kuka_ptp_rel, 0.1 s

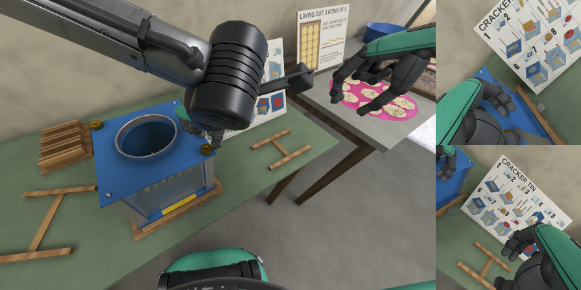R joints 81 105 -42 134 111 -70 6, 364 -291 300, 0 1 -100, 88 48 0, 31, tips 15 24 124, 23 70 125, 7 70 125, -10 40 66, -22 39 59. L joints 139 16 -106 126 86 -84 122, 376 -25 212, 1 0 -100, -97 -25 -1, 26, tips 19 -29 124, 24 -70 125, 6 -70 125, -10 -42 64, -21 -38 55. Torso joints 211. Base. Head -7 42. Camera 153 -11 473, 61 -9 -78, -12 -99 2

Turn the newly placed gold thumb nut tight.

R: PTP_REL {A1 -0.04, A2 -0.09, A3 0.03, A4 -0.03, A5 -0.07, A6 -0.04, A7 0.06}
L: PTP_REL {A1 0.11, A2 0.30, A3 0.17, A4 0.84, A5 0.10, A6 -0.17, A7 0.52}
L: GRIP(31.7)
